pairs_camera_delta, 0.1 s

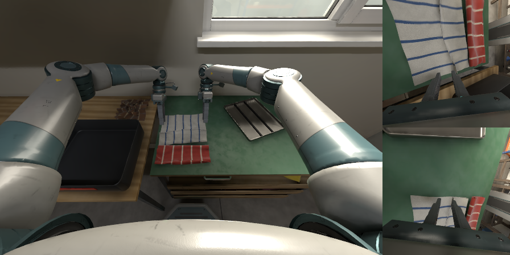R 82 -49 758, 1 90 44, 3 44 -90, 34. L -169 -37 749, -1 90 44, 1 44 -90, 34. Base. Head 0 52. Camera 620, 0 -61 -79

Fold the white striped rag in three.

R: position x=-2 y=-30 z=+13 rotation rx=+11.9 ry=-1.9 rz=-0.8 | L: position x=-1 y=-30 z=+12 rotation rx=+11.7 ry=+0.0 rz=+0.3 | base forward=+0 left=+0 turn_left=+0.0 | head pan=+0.2 tilt=+0.0
